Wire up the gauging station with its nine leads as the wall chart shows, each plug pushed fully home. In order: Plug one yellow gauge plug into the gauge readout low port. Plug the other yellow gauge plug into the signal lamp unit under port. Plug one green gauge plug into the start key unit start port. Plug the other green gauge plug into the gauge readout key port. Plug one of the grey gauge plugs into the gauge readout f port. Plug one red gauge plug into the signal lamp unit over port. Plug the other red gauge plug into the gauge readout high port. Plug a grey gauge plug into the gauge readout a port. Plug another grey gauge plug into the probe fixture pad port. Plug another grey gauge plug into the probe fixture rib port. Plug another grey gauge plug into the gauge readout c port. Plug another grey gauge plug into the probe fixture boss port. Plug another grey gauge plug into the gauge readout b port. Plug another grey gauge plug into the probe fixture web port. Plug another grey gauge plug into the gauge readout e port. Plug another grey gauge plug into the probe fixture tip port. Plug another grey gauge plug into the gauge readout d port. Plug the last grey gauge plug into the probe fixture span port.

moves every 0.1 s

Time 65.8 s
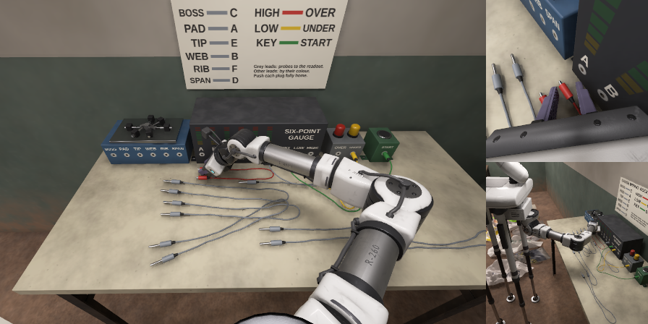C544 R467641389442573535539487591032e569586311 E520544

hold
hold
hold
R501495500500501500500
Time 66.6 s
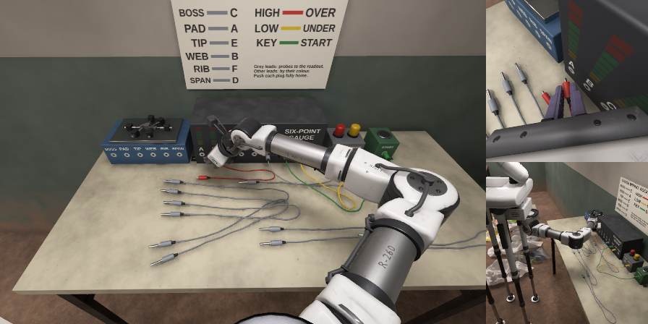C544 R475628389447574541551489586012e573578308 E520544

R551484497499515501500
R554494497498515501500
R556499497498515501500
R556501497498515501500
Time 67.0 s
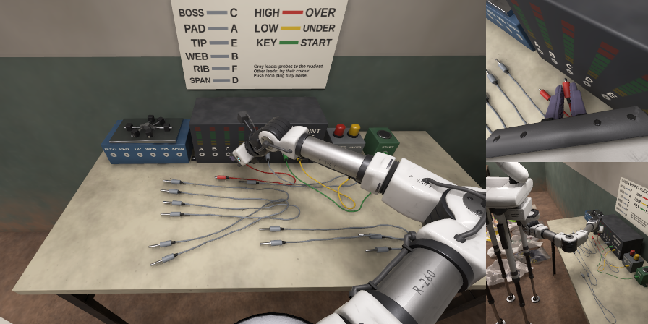C544 R497626388455574550568491573012e583574295 E520544

R557501496499515501500
R557501496499515501500
R557500496499515501500
R557500497499515501500
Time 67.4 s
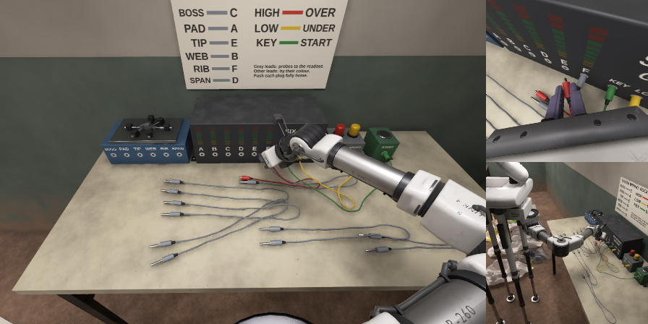C544 R521626386466574558582494557012e591574280 E520544

R557500497499515501500
R557501497499515501500e509495471
R557501496499515501500
R557500496499515501500
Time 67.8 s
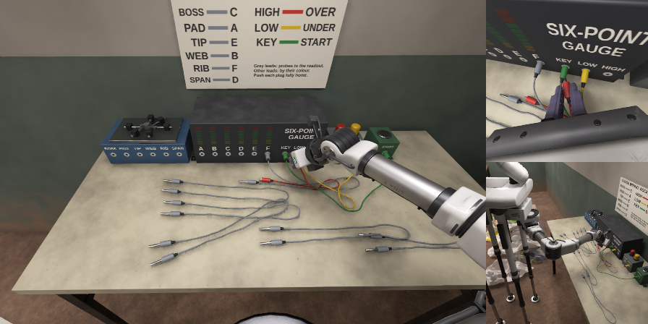C544 R542626385476574562591496540012e595572268 E520544

R557500496500515502500
R557500497500516502500
R557501497500516501500
R556503499499515501500
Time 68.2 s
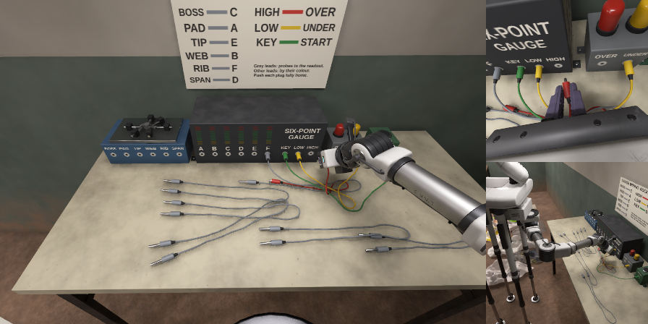C544 R565626384488574566598499519012e597572259 E520544

R553507505500514501500
R543511511500512501500
R525514515500508500500
R510513514500504500500
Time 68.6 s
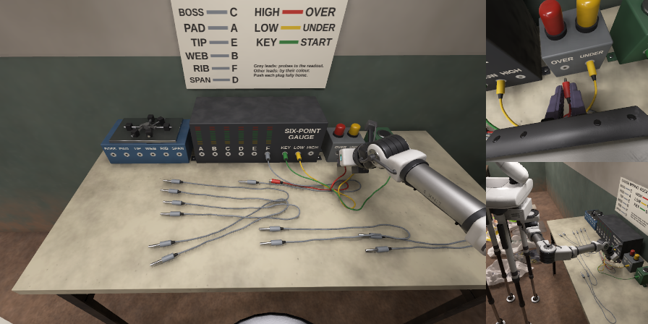C544 R583631388498575567600500502012e597575260 E520544

R502507508
hold
hold
hold
hold
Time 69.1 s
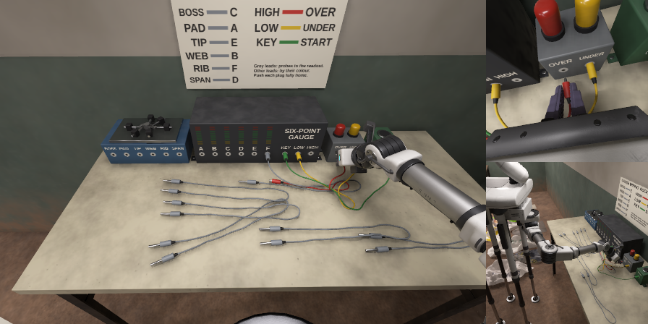C544 R584632389499574567600500501012e597576262 E520544

hold
hold
hold
hold
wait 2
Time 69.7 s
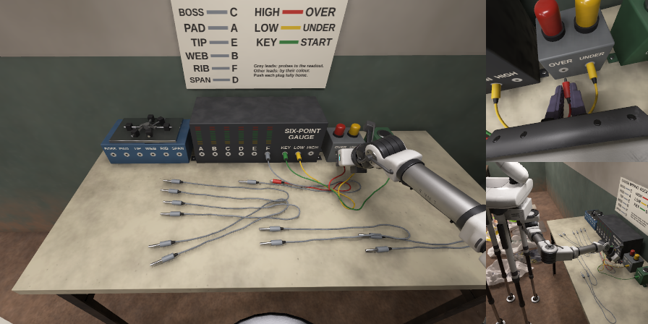C544 R583632389499574567600500501012e597576262 E520544

hold
hold
hold
hold
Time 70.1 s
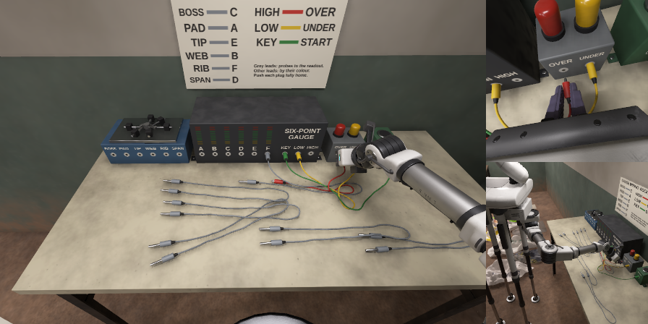C544 R583632389499574567600500501012e597576262 E520544

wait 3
R500499503
R500499506501501500500
R500498508
R500498508
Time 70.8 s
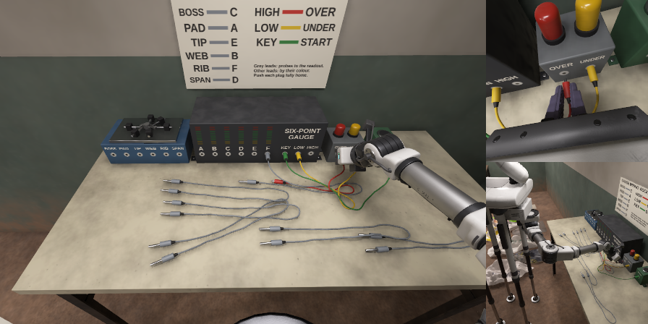C544 R583632391499574567600500501012e596576264 E520544

R500498508
R500500509
R500501511
R500501513
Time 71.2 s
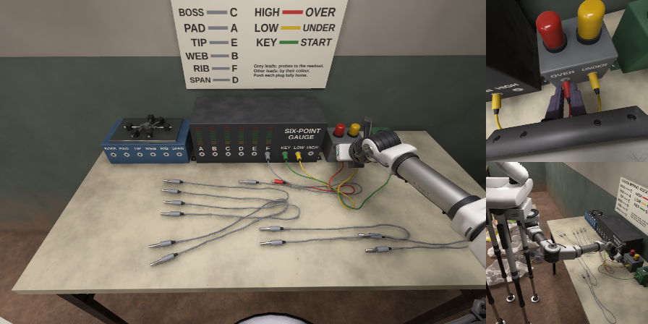C544 R583631394499574567600500501012e595577267 E520544

R500502512
hold
R500501508
R500501509
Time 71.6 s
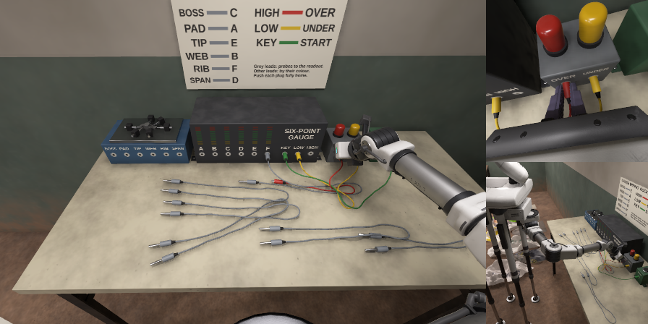C544 R583632396499575566600501501012e595577269 E520544

R500501506
R500501503
R500501502
hold
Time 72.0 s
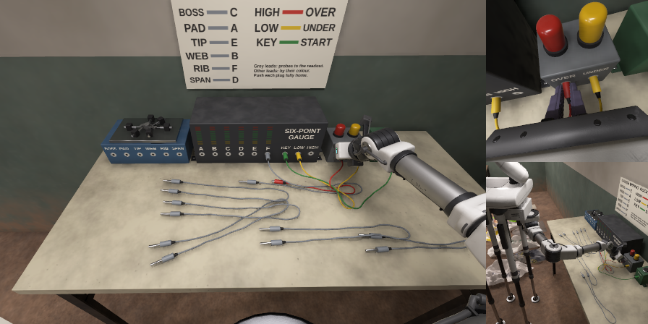C544 R583631396500575567600500500012e595577268 E520544

hold
R500500500500500500500
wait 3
R500500500500500500510
hold
hold
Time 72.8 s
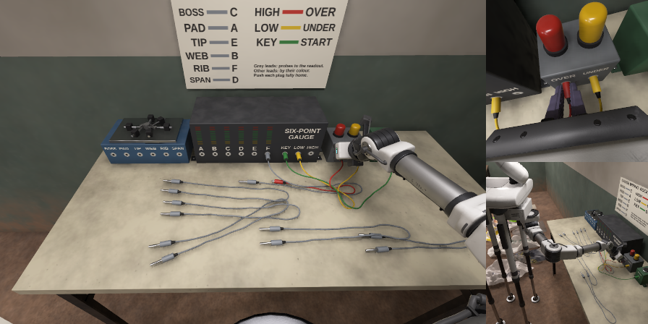C544 R583631395500575567600500500012e595576268 E520544

hold
hold
hold
R499497497501499500500
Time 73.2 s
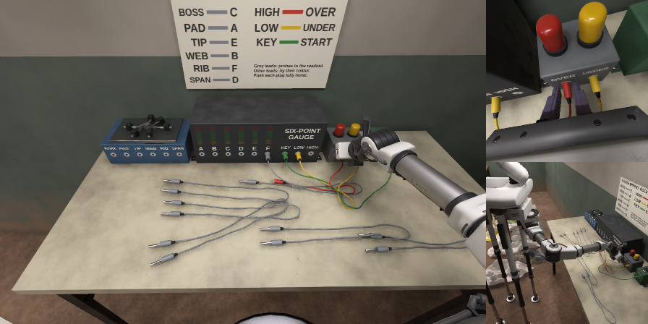C544 R583631395500575567600500500022e595577268 E520544

R497489490501497500500
R494484485500492500500
R490484483500486500500
R486489485500482500500
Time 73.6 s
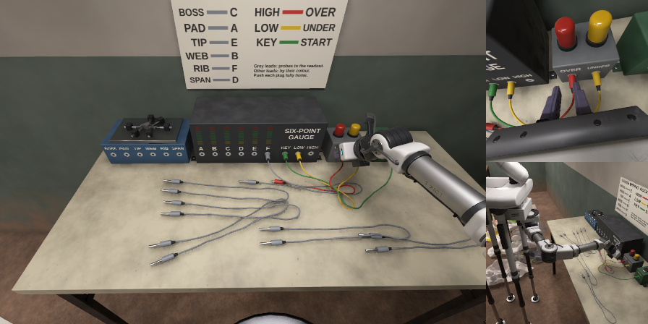C544 R580625389490574567599500515022e596575262 E520544

R482492487500480500500
R480495488499480500500
R478496488499480501500
R478497489499480500500
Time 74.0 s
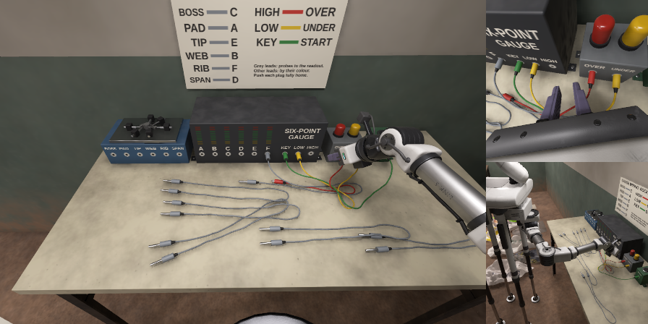C544 R573623385474574562592500539022e597579259 E520544

R478498490499480500500
R477499491500480500500
R477500492500480500500
R477500492500480500500
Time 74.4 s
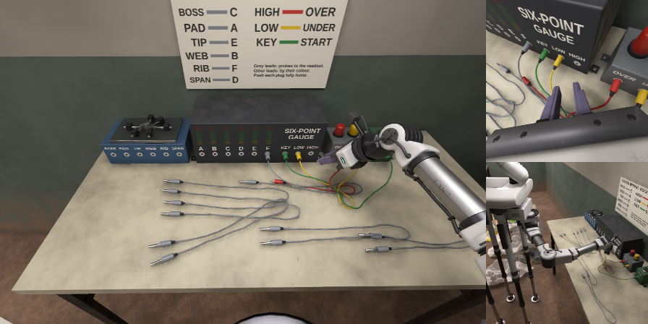C544 R564622381458574552577499563022e597584261 E520544

R477500491499480500500
R477500491499481500500
R477500492499481500500
R477501492499480500500
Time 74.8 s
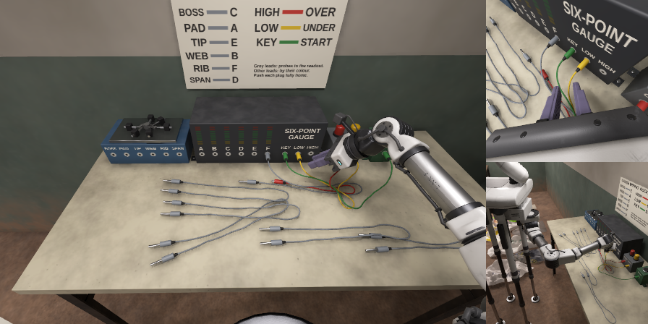C544 R554622377445574538557500582022e595587266 E520544

R477502492500480500500
R478503492500480500500
R478504492499480500500
R480506494499482500500
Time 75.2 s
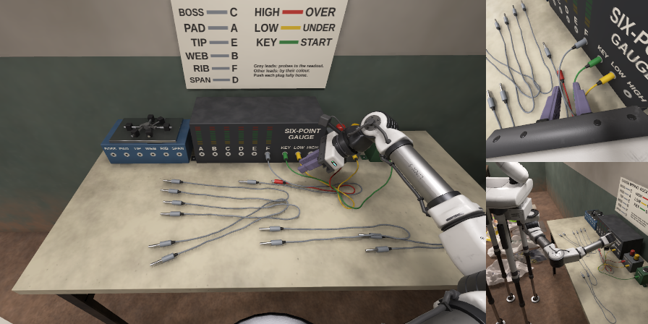C544 R544624373436574519527500596022e593589273 E520544

R484510497500486500500
R490510499500491500500
hold
R499501500
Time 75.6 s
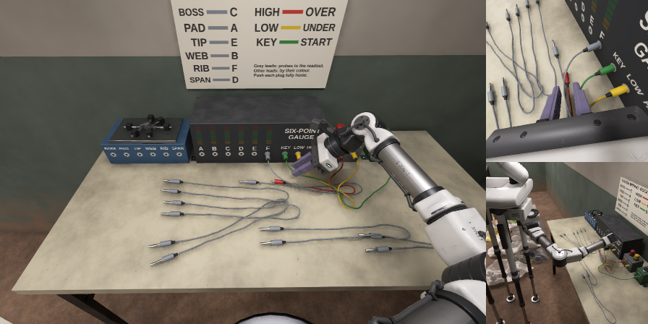C544 R540627373434574512517499599022e591591278 E520544

hold
hold
R484502495
R467505490
R458512489
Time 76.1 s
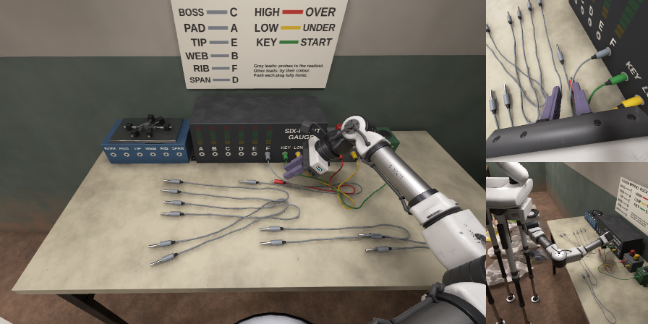C544 R531628370434574512517499599022e591591277 E520544

R461519491
R473524495499500501500
R487523499
R497515504
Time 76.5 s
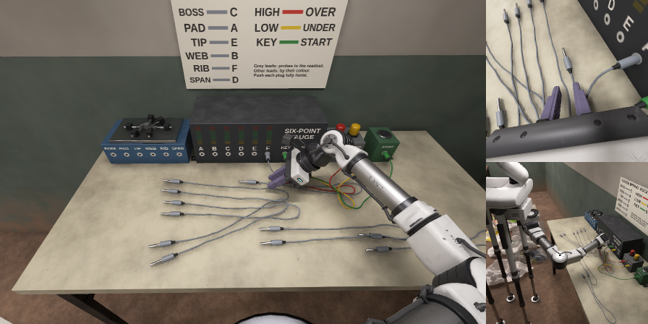C544 R522636369434574511517500599022e590596278 E520544

R501506509
R502501514
R503500515
R503500511
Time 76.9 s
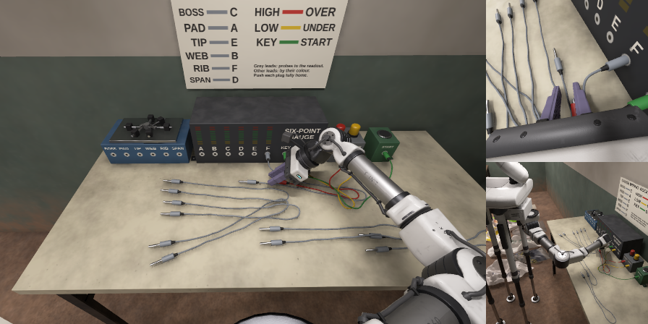C544 R523638374434574511517501599022e588596282 E520544

R504501506
R507503502
R511505499
R513504498
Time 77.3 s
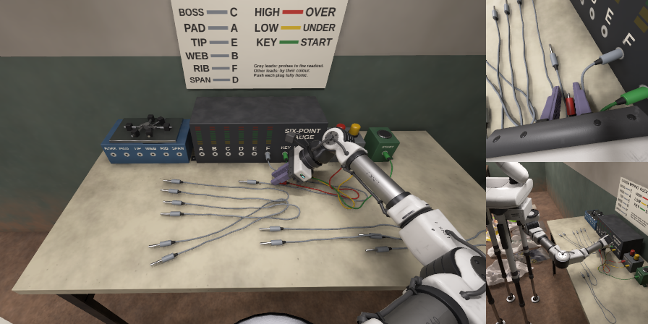C544 R526639375434574511517501599022e588597282 E520544

R512502499
R508501503
R504500507
R501500509
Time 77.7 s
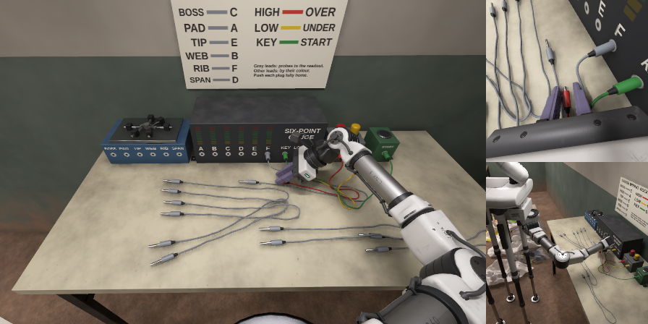C544 R529640376434574511517500599022e588597282 E520544

R501500508
R502502504
R503504500
R503504499
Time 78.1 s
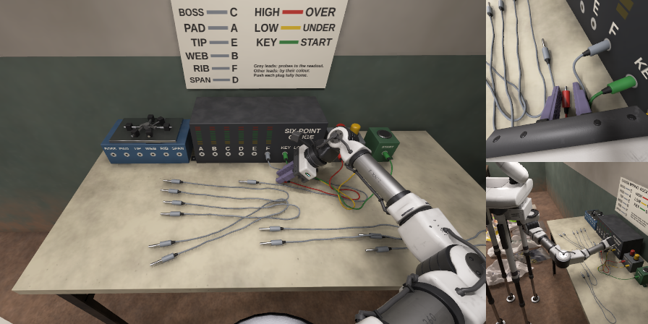C544 R530640377434574511517500599022e587597284 E520544

hold
hold
hold
R501500498
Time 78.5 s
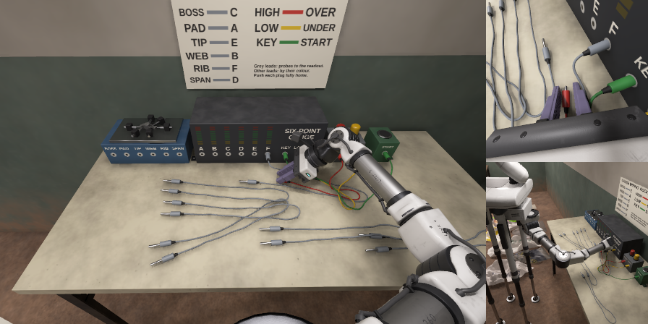C544 R530640377433574511517500599022e588598283 E520544

R502498496
R508497494
R513498496
R511499501
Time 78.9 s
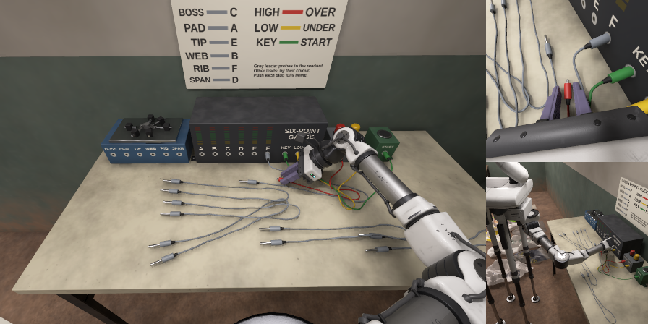C544 R533639376434574511517500598022e589597281 E520544

R506501505
R502503505
R501504502
R500503500
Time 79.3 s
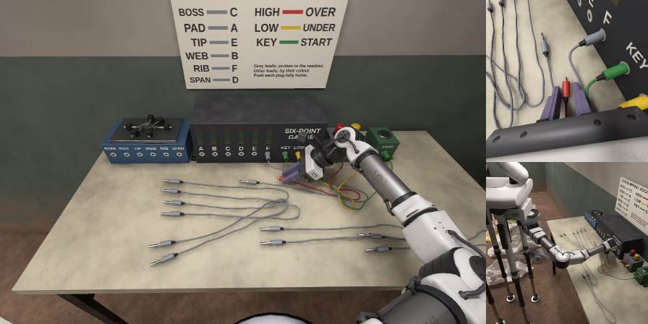C544 R534641377434574511517500599022e588597282 E520544

hold
hold
hold
R500502500
R500503500
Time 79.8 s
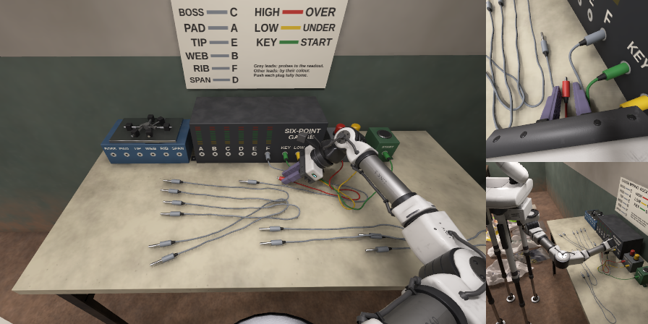C544 R534641377434574511517500599022e588598282 E520544

R500503500
hold
hold
R500502500500500500478
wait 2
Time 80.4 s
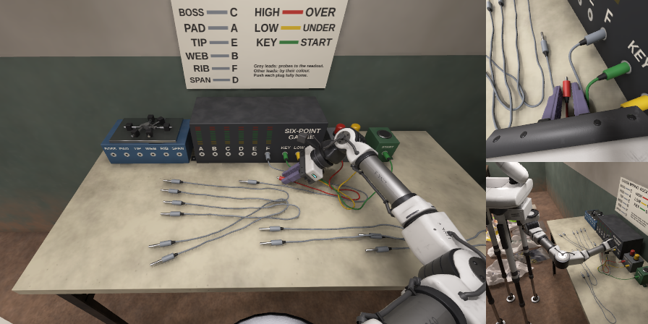C544 R534641377434574511517500599013e588598282 E520544

hold
hold
hold
R498498500
R495490499
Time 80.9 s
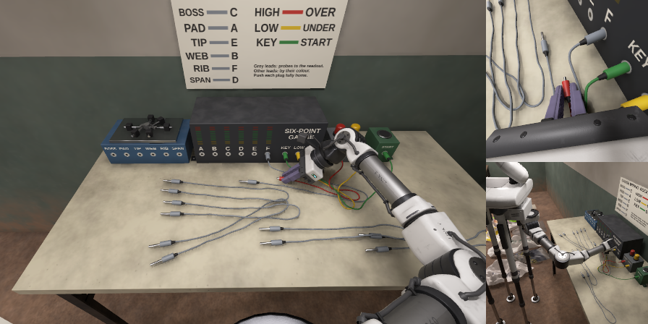C544 R534641377434574511517500599012e588598282 E520544

R493482497500503500500
R494478494500508500500
R497479492500512500500
R500480491500514500500
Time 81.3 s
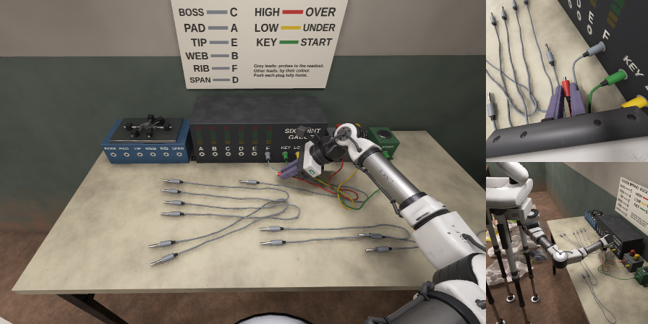C544 R532633375435574518527500596012e591594278 E520544

R501481491500513500500
R501485493501511500500
R500490495500507501500
R500495498500503501500
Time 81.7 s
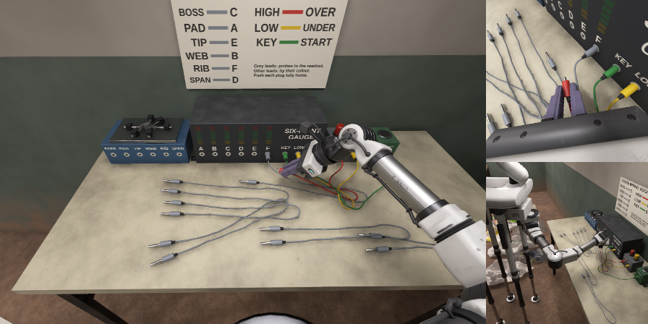C544 R532627372439574528541500591012e594590270 E520544

hold
hold
hold
R508500503500505500500
R515500506500510500500
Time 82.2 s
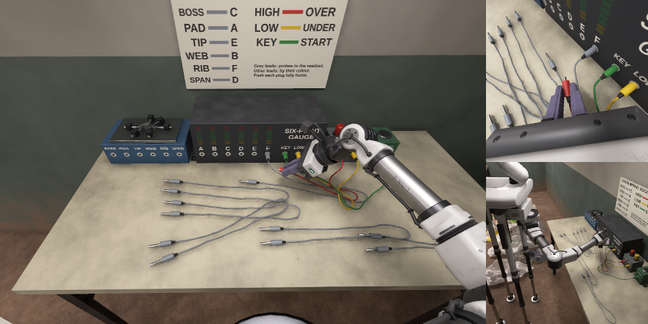C544 R533626372439574528543500591012e594590269 E520544

R519500507500515500500
R518500507500518499500
R518500507501520499500
R517500506501520500500
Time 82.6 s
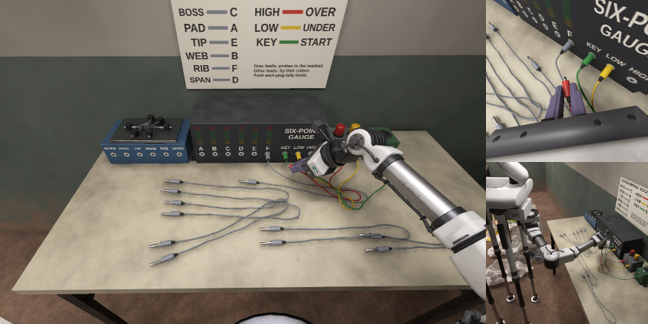C544 R541626375449574543565500576012e596587264 E520544

R518500507501520500500
R518500507500520500500
R517500507500520500500
R517500508500520500500
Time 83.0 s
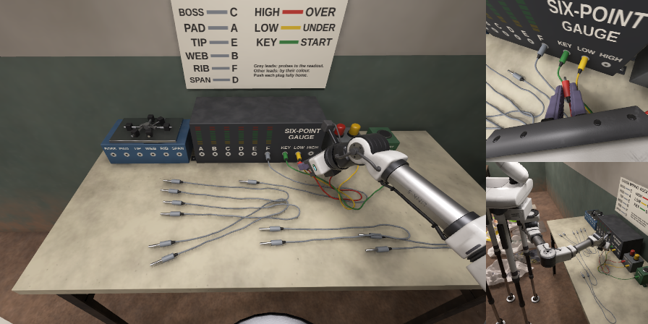C544 R548626378463574556584500555012e597581260 E520544

R517501509501520500500
R517502509501520500500
R516504509500520500500
R514504511500520500500
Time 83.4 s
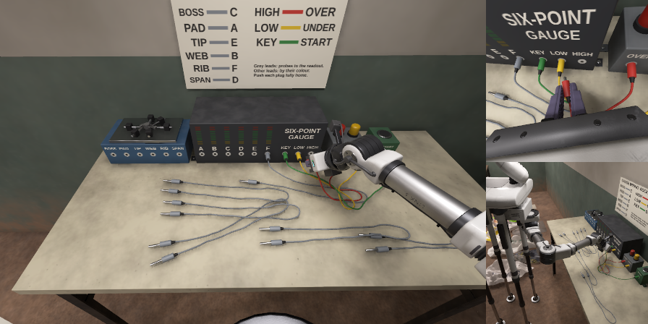C544 R555627382478574564595500532012e597576260 E520544

R512505512500520500500
R511506512500519499500
R507508512500513499500
R503510512501507500500
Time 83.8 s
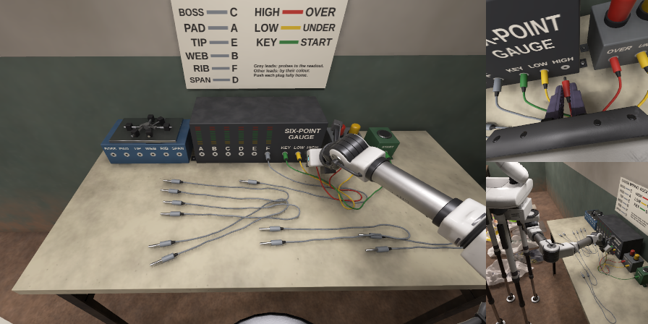C544 R560630387497575567600500504012e596576266 E520544

R501507508
R501502503500501500500
hold
hold
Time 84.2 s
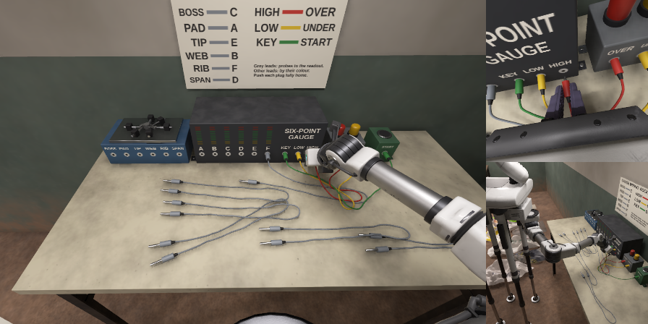C544 R560632389499574567600500502012e595577268 E520544

R499500505500501500500e499496504
R499500509
R499499511
R500499511
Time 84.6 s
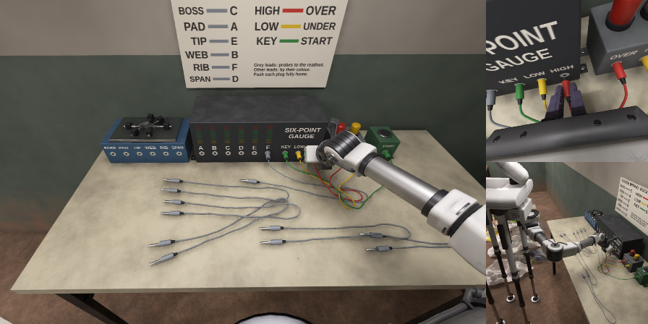C544 R560631392499574567600500501012e594575271 E520544

R500501511
R500501513
R500501512
hold
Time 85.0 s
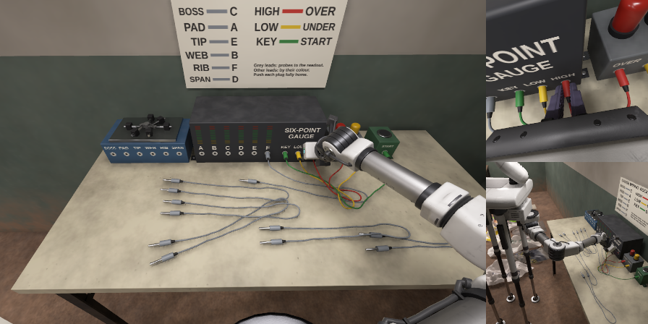C544 R560631395499575566600500501012e593576274 E520544

R501501508
R501501509
R501501506
R500500503
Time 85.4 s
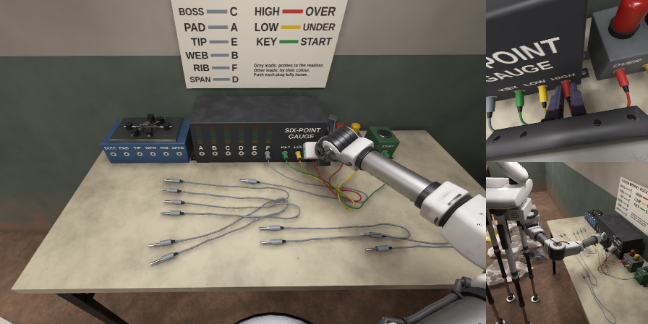C544 R560631395499575566600500501012e593576274 E520544

hold
R500500503
R500500503
hold
R500500500500500500500
hold
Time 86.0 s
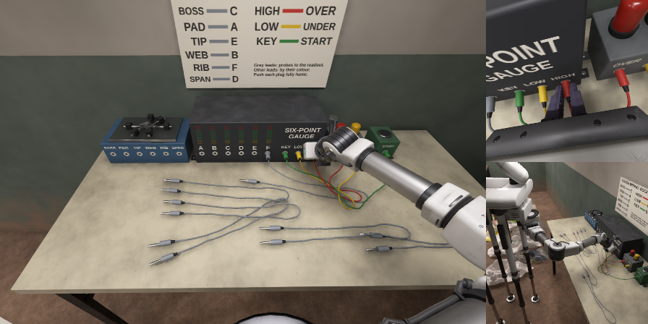C544 R560631395499575566600500501012e593576274 E520544

hold
hold
R500501500500500500510
hold
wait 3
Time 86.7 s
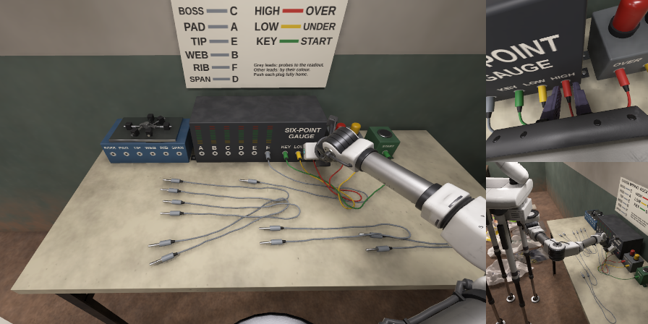C544 R560631395499575566600500501022e593576274 E520544

hold
R500499500
R497491493501498500500
R493482485501496500500
R481479480501491500500
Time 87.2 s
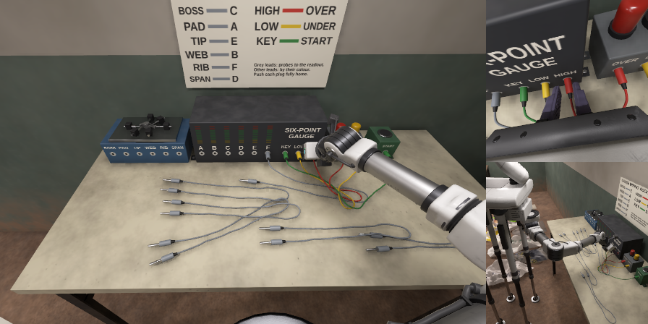C544 R558628392498574567600500503022e594574270 E520544

R467484481500485500500
R457491486499481500500
R454497490499481500500
R452500493500481500500
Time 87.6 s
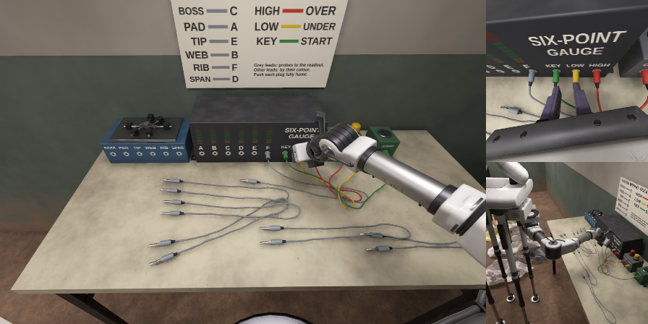C544 R543623386482574564596500527022e595571269 E520544

R452501494500481501500
R451501494500481501500
R452501494500481500500
R452501494499481500500
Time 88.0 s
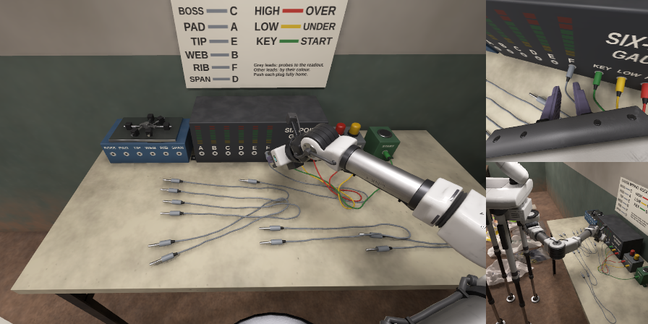C544 R525623383467574559587500549022e593573275 E520544

R452501494499481500500
R453501494500481500500
R453501494500481500500
R453500494500481500500
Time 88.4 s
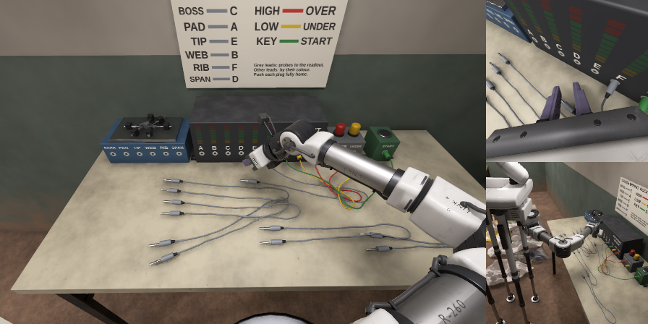C544 R503623380451574546568500573022e589576285 E520544

R453500494500481500500
R453501493500481500500
R453501494500481500500
R453501494500481500500
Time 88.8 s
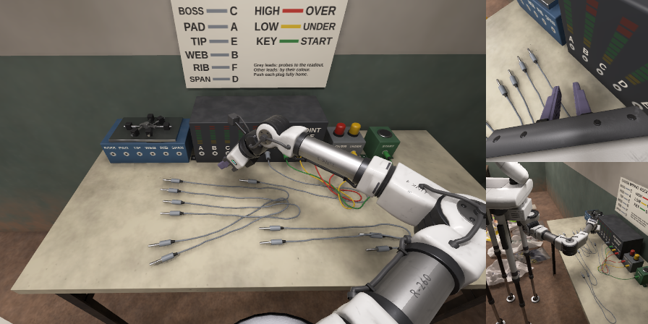C544 R483624377441574531546499589022e582579297 E520544

R453501494500481500500
R454504494500481500500
R455506495500482500500
R463510496500485500500
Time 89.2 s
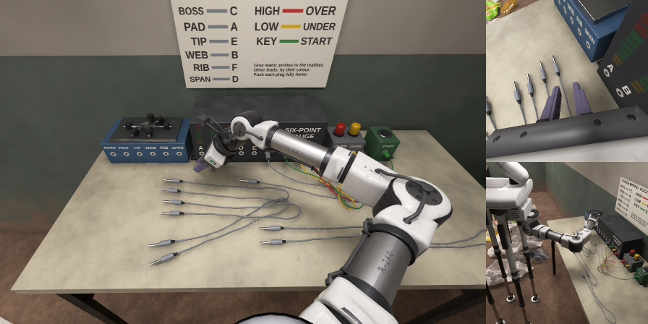C544 R464625375435574514520499598022e571584309 E520544

R474512498500489500500
R487510500500494501500
hold
R500501500500500500500
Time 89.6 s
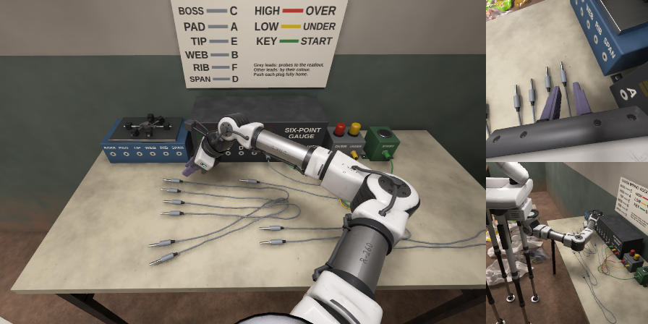C544 R457629374433574507510500600022e565587314 E520544

hold
R499500499
R488506499
R474513498
